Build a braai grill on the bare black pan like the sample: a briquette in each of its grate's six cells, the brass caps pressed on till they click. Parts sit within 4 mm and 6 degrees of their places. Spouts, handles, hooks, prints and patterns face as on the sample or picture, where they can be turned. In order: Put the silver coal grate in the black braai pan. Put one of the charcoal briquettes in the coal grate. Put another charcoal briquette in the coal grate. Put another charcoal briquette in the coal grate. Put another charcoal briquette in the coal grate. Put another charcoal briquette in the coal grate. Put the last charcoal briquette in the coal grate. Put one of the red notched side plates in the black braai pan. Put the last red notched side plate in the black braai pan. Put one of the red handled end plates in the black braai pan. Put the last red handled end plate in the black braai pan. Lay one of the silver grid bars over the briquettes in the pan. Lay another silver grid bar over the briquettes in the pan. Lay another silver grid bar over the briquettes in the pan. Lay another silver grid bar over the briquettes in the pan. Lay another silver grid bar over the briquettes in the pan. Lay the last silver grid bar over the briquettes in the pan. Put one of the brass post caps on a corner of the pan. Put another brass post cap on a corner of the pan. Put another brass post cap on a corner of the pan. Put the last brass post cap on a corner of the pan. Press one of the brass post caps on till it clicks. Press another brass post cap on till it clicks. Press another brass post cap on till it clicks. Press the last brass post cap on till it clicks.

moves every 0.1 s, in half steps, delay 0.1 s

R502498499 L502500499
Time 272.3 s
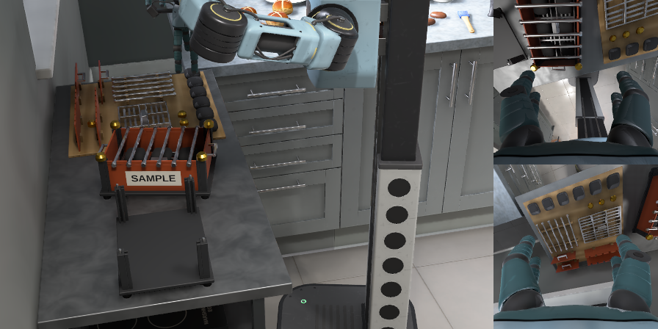C531 R434650731500600500491500400112t519434631i519566631m481566631r481434631e502608765 L459661648500600500509500600112t519566631i519434631m481434631r481566631e481620576

B500502503
B500509512
B499518525
R503498489 B499526537
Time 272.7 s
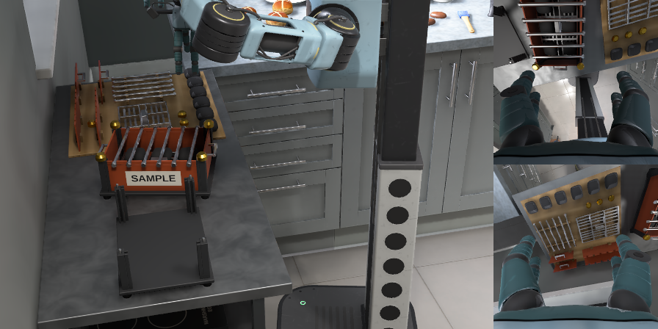C531 R431650725500600499495499400112t519434631i519566631m481566631r481434631e498608759 L460661643500600499505501600112t519566631i519434631m481434631r481566631e484620569

B498533547
B497541557
B497546565
B496550570
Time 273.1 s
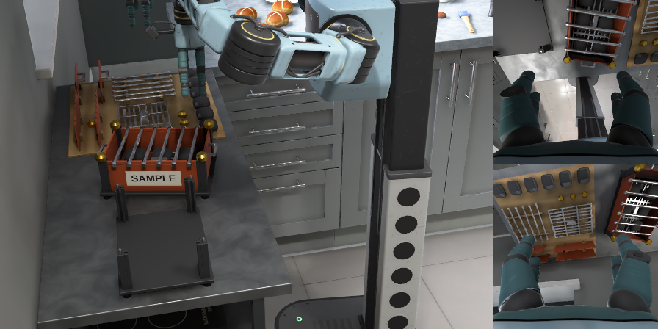C531 R424650684501600500511500401112t519434631i519566631m481566631r481434631e483608730 L465661607500600500489500599112t519566631i519434631m481434631r481566631e502620541

R504498500 B496553574
B495554577
B495554577
B495553575
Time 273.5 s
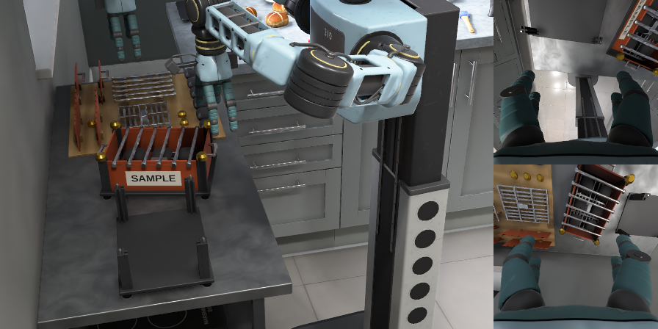C531 R424650629501600500534500406112t519434631i519566631m481566631r481434631e472608688 L482661564500600500466500594112t519566631i519434631m481434631r481566631e533620508

B496550570
B497545564
B497540556
B498534547
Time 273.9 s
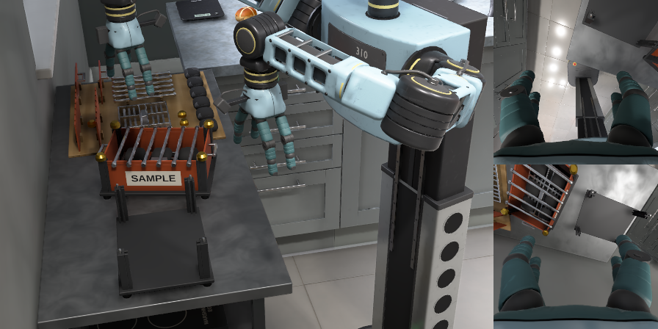C531 R435649582500600500551500414112t519434631i519566631m481566631r481434631e470608650 L505661530500600501448499586112t519566631i519434631m481434631r481566631e565620485

B499526537
L499498507 B499517526
B499509513
hold
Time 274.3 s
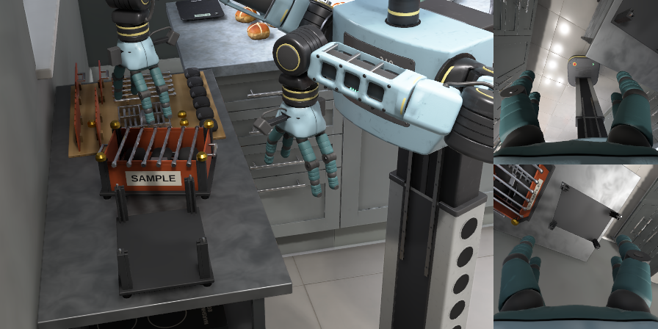C531 R443649564500600500558500419112t519434631i519566631m481566631r481434631e471608636 L516661517500600501442499581112t519566631i519434631m481434631r481566631e578620479

hold
hold
hold
hold
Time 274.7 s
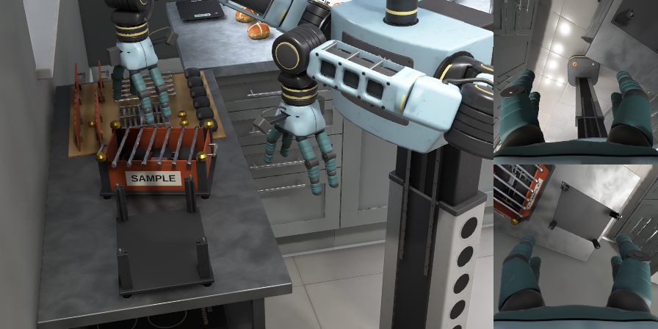C531 R442650565501600500558499419112t519434631i519566631m481566631r481434631e471608634 L515661519500600500442500581112t519566631i519434631m481434631r481566631e579620478

hold
hold
hold
hold
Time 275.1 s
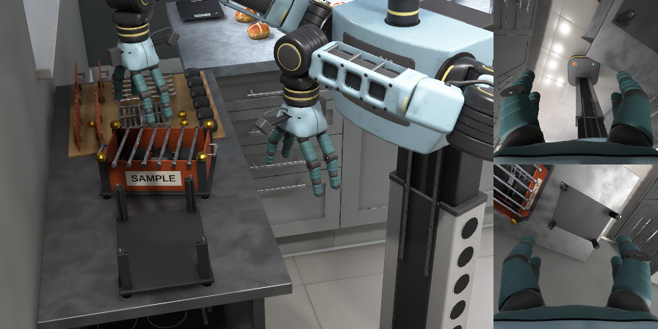C531 R442650564500600500558500419112t519434631i519566631m481566631r481434631e471608634 L516661518500600500442500581112t519566631i519434631m481434631r481566631e579620478

R500500504
R491504509497494499500
R476510523495486498500
R453518544491476496500
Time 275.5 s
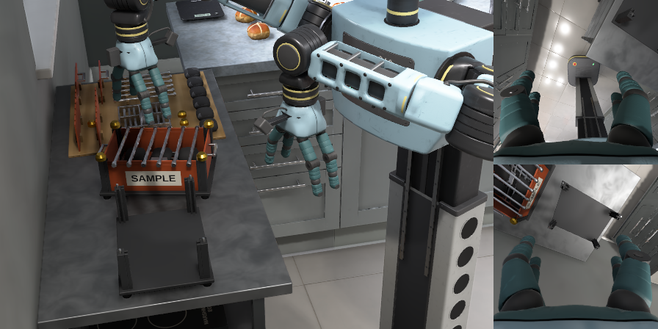C531 R440650566501600499561498420112t519434631i519566631m481566631r481434631e471609636 L515661518500600500442500581112t519566631i519434631m481434631r481566631e579620478

R430530570487468496500e482544548
R411544597485458497500e481556564
R397558627482452500500e483570581
R391572659481446503500e492576594
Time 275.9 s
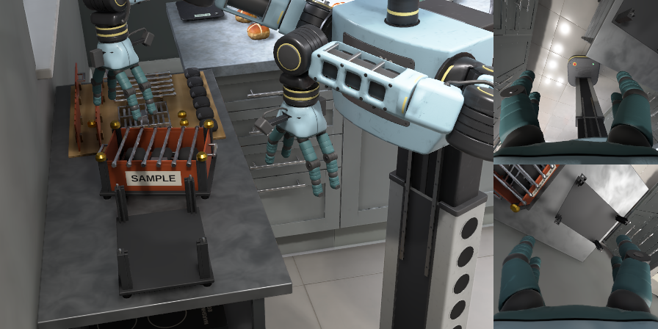C531 R427657579505599491576490436112t519434631i519566631m481566631r481434631e468617646 L515661518500600500442500581112t519566631i519434631m481434631r481566631e579620478

R392586692483444506500e505580606
R402596725488442511500e519580612
R421604754494442514500e534576615
R446604777499444516500e550568616
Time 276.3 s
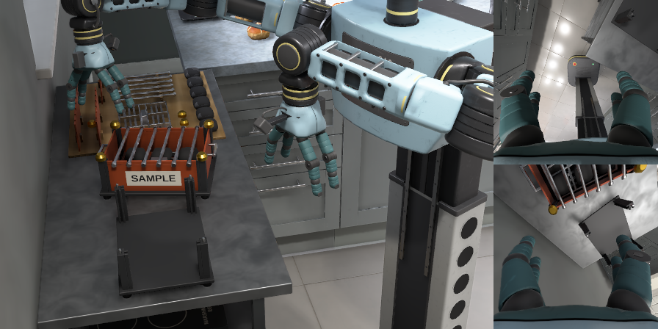C531 R411670608505598483592488462112t519434631i519566631m481566631r481434631e468627660 L515661518500600500442500581112t519566631i519434631m481434631r481566631e579620478

R476598791506446517500e563558614
R504586794513448516500
R530572783518450513500
R550554760521454510500
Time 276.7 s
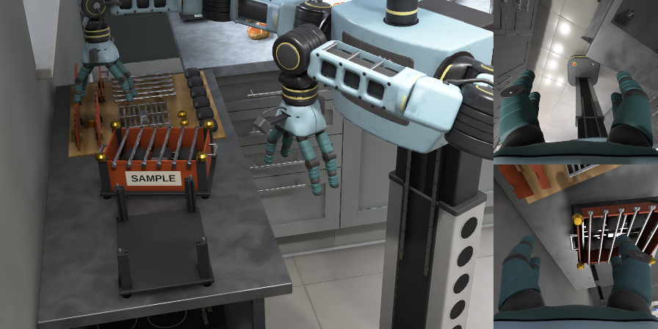C531 R406688661501599487600499495112t519434631i519566631m481566631r481434631e481639683 L515661519500600500442500581112t519566631i519434631m481434631r481566631e579620478

R560538728521462505500
R563524688519468502500
R555514643516476501500
R538506593512484501500
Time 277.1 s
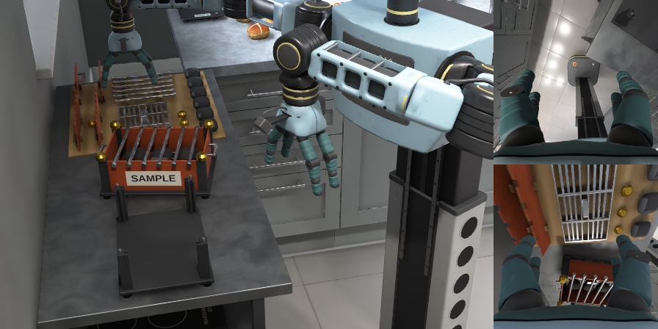C531 R416693695500600497599501515112t519434631i519566631m481566631r481434631e492641692 L515661518500600500442500581112t519566631i519434631m481434631r481566631e579620478

R522500547
hold
hold
R503498501502500499500
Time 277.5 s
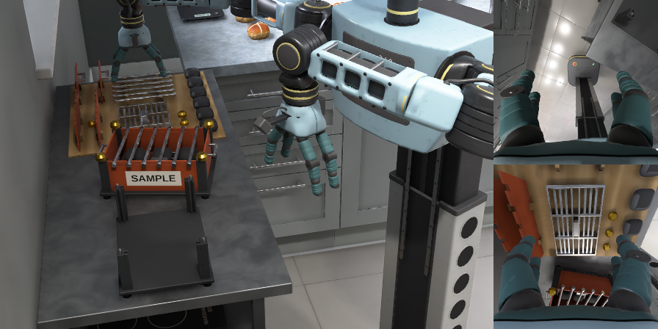C531 R418693702500600499598500519112t519434631i519566631m481566631r481434631e494641694 L515661518500600500442500581112t519566631i519434631m481434631r481566631e579620478

hold
hold
R504514498t500511500i500490500m500490500r500510500
R504530498t500512500i500488500m500488500r500512500
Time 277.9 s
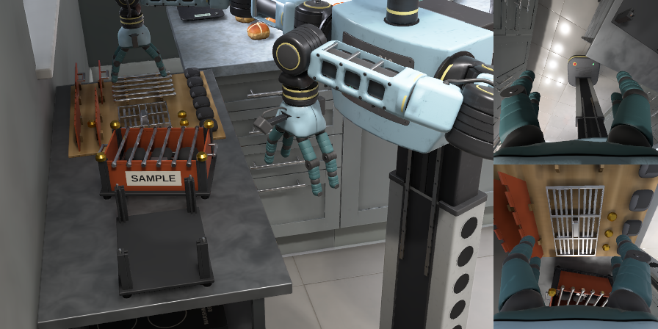C531 R418694702500600500598500519112t519434631i519566631m481566631r481434631e494641694 L515661518500600500442500581112t519566631i519434631m481434631r481566631e579620478

R505556497t500511500i500489500m500489500r500511500
R505574497t500511499i500490499m500490499r500510499
R506584499t500511500i500489500m500489500r500511500
R504580500t500511500i500489500m500489500r500511500
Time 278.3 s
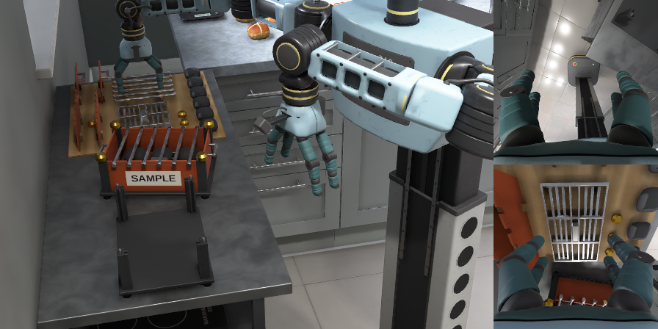C531 R418703701500600500598500519085t519450631i519552631m481552631r481448631e494641694 L515661518500600500442500581112t519566631i519434631m481434631r481566631e579620478

R505562502t500512500i500488500m500488500r500512500
R504544500t500512500i500489500m500489500r500511500
R504524500t500512500i500489500m500489500r500511500
Rt500512500i500488500m500489500r500511500
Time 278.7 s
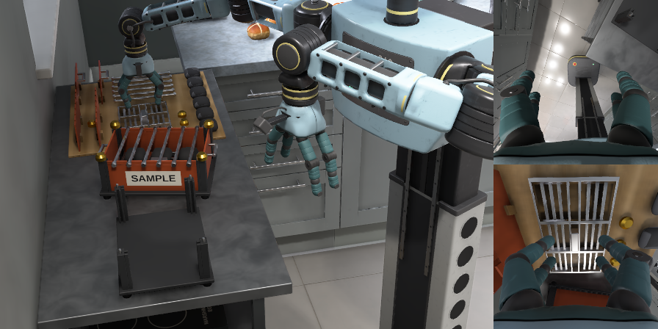C531 R418714702500600500598500518055t519466631i519537631m481537631r481463631e493642693 L515661518500600500442500581112t519566631i519434631m481434631r481566631e579620478

Rt500511500i500488500m500488500r500512500
Rt500505500i500489500m500489500r500511500
Rt500504500i500494500m500494500r500506500
Ri500498499m500498499r500502499
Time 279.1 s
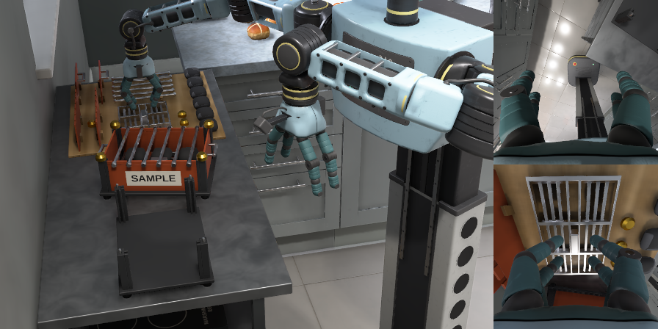C531 R418715702500600500598500518035t519475631i519526632m481526632r481474632e493642693 L515661518500600500442500581112t519566631i519434631m481434631r481566631e579620478

Rt500506499i500493498m500493498r500507498
R504496498t500501500i500498500m500498500r500502500
R505496497t500499500
R505496497
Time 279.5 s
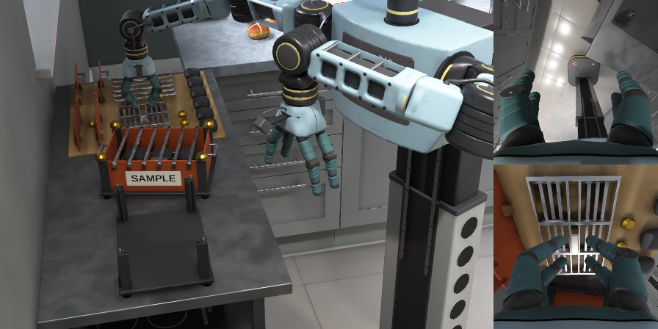C531 R418715702500600500598500518028t519478631i519522631m481523631r481477631e493642693 L515661518500600500442500581112t519566631i519434631m481434631r481566631e579620478

hold
hold
R502508495500498500500
R501522493
R501534493
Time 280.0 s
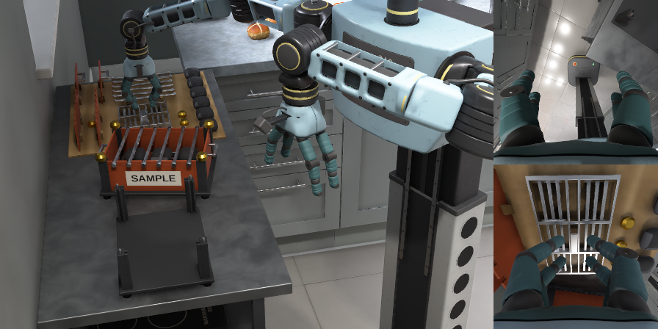C531 R418715701500600500598500519030t519477631i519523631m481523631r481477631e492642692 L515661518500600500442500581112t519566631i519434631m481434631r481566631e579620478

R503538496
R504538498
R503530501
R504520500
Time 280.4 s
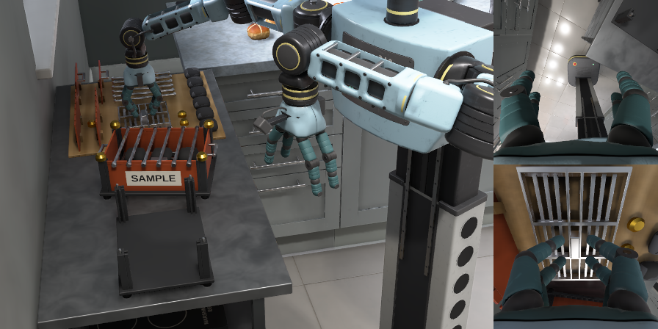C531 R418721700500600500598500519030t519477631i519523631m481523631r481477631e491643691 L515661518500600500442500581112t519566631i519434631m481434631r481566631e579620478

hold
hold
hold
hold
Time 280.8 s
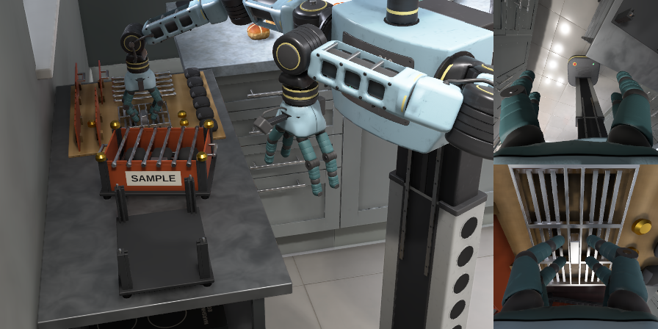C531 R418724700500600500598500519030t519477631i519523631m481523631r481477631e490643691 L515661518500600500442500581112t519566631i519434631m481434631r481566631e579620478

Rt500505500i500494500m500494500r500506500
hold
Rt500505500i500494500m500494500r500506500
Rt500505500i500494500m500494500r500506500
Rt500505500i500494500m500494500r500506500
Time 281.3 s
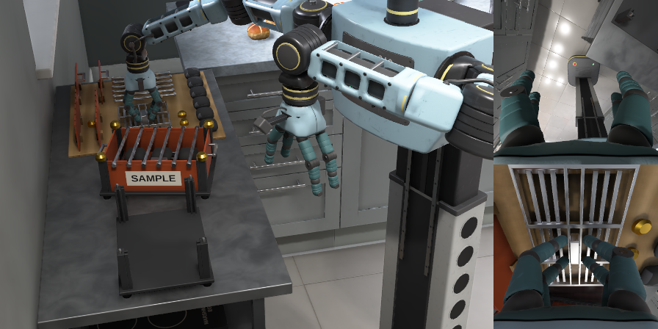C531 R418724700500600500598500519019t519482631i519517631m481518631r481482631e490643691 L515661518500600500442500581112t519566631i519434631m481434631r481566631e579620478

Rt500505500i500494500m500494500r500506500
Rt500501500i500494500m500494500r500501500
Rt500504498i500493497m500493497r500508497
Rt500514494i500479490m500480490r500522490
Rt500523488i500468480m500469480r500534479
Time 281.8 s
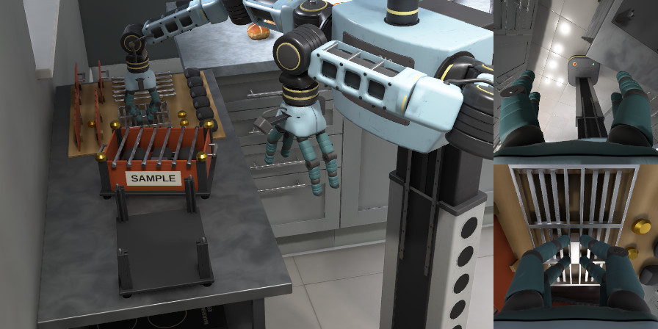C531 R418724700500600500598500519011t519485631i519513632m481512632r481485632e490643691 L515661518500600500442500581112t519566631i519434631m481434631r481566631e579620478

R502486499t500525487i500465477m500466477r500537476
R502466499
R504438498i500466476
R505410497
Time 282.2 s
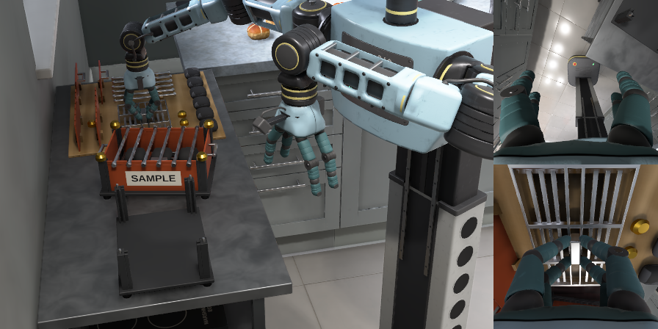C531 R418720701500600500598500519008t519487630i519512631m481512631r481487631e491643692 L515661518500600500442500581112t519566631i519434631m481434631r481566631e579620478

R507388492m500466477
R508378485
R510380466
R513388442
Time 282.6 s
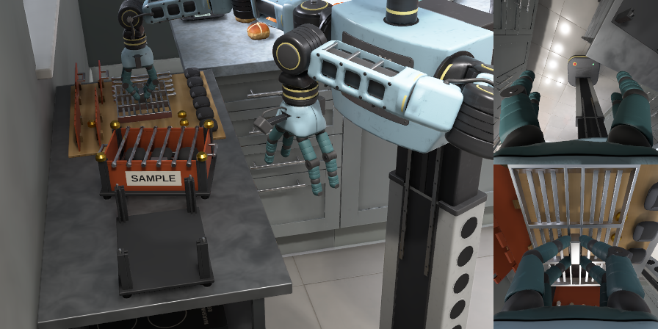C531 R419702698500600500598500519008t519487630i519512631m481511631r481487631e496641694 L515661518500600500442500581112t519566631i519434631m481434631r481566631e579620478

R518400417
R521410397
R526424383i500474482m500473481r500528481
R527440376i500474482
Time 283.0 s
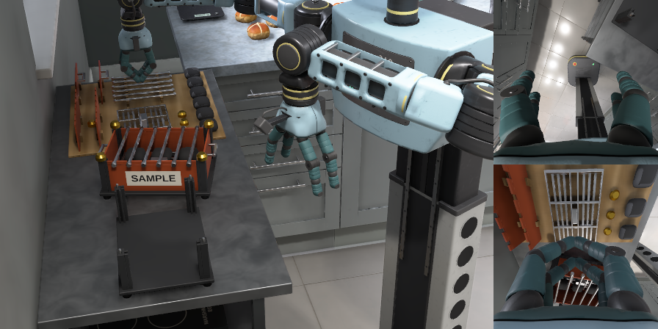C531 R421688686500600501598500519000t519494628i519504627m481504628r481495628e497640695 L515661518500600500442500581112t519566631i519434631m481434631r481566631e579620478

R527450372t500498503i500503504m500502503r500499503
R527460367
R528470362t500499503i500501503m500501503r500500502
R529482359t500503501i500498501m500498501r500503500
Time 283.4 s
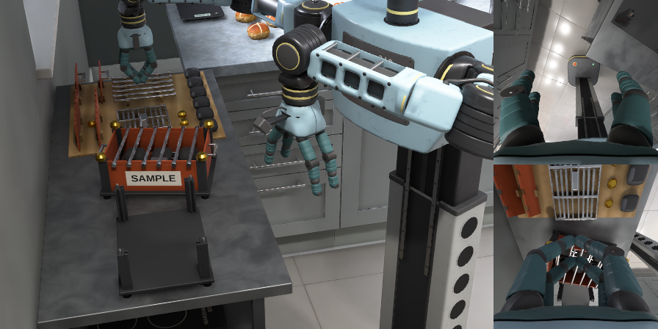C531 R425679662500600501598500519000t519492631i519507631m481507631r481492631e494639693 L515661518500600500442500581112t519566631i519434631m481434631r481566631e579620478

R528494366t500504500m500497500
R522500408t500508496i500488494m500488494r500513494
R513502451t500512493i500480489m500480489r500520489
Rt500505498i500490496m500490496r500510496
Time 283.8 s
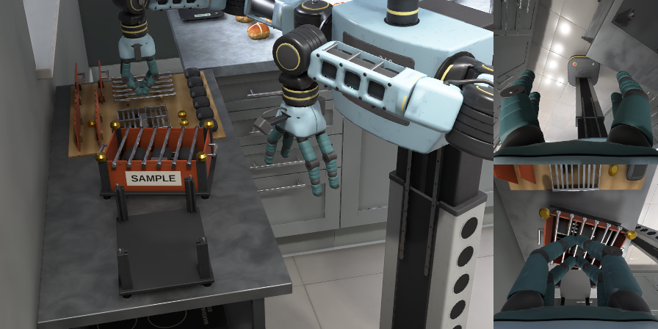C531 R428679646500600501598500519000t519494631i519506631m481506631r481494631e489639690 L515661518500600500442500581112t519566631i519434631m481434631r481566631e579620478

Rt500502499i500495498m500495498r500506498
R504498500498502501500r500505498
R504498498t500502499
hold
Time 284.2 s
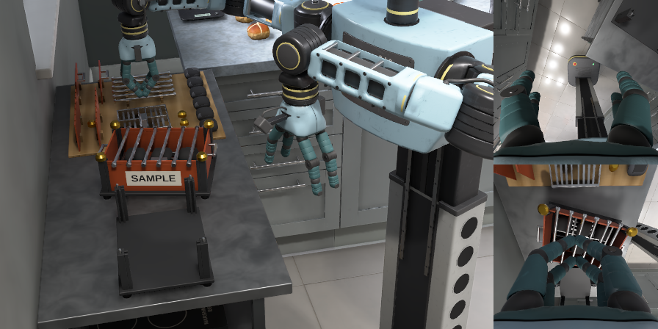C531 R429679645500600500598500519000t519493631i519505631m481506631r481494631e489639690 L515661518500600500442500581112t519566631i519434631m481434631r481566631e579620478

R504498498500500500500m500495498
R502502508t500501499i500497498m500497498r500503498
R498512523t500494500i500505499m500505499r500495499
R494528546t500486500i500515500m500515500r500485500
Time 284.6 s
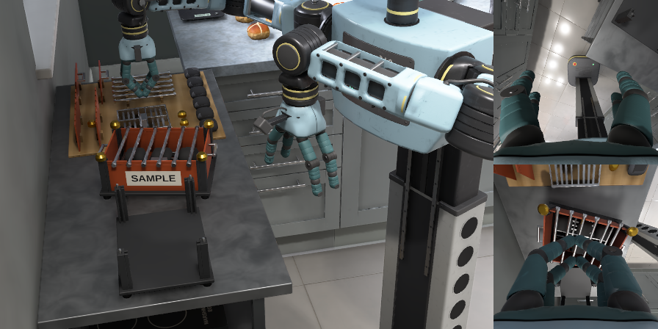C531 R428680646500600500598500519000t519491631i519506631m481507631r481493631e489639690 L515661518500600500442500581112t519566631i519434631m481434631r481566631e579620478

R490544573t500484500i500519500m500518500r500482500
R486556595i500515500r500486500
R483566607501498502500i500508500m500508500
R481568613t500499500m500503500
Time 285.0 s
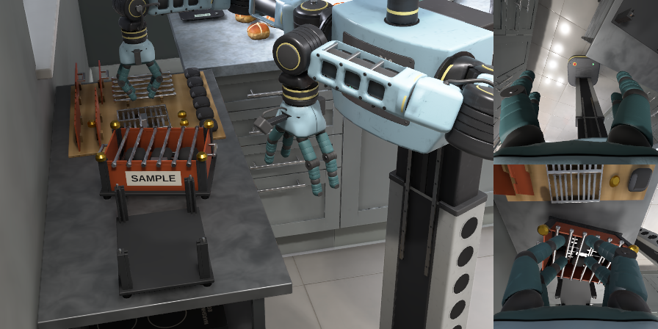C531 R426687657500600500598500519029t519477631i519522631m481523631r481477631e493639693 L515661518500600500442500581112t519566631i519434631m481434631r481566631e579620478

R483570616501498502500
R481570617r500501500
R483570616501498502500i500499500m500499500
R483568612
